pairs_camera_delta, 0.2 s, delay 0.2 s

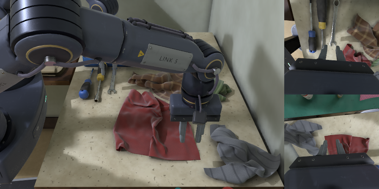R 120 105 728, 0 78 62, -100 0 0, 28. L -115 -81 1011, 0 81 59, 100 1 0, 28. Base. Camera 611, 0 -81 -59

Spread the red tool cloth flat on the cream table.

R: position x=+0 y=+0 z=+0 | L: position x=+47 y=-3 z=-44 rotation rx=-0.1 ry=+0.0 rz=-0.1
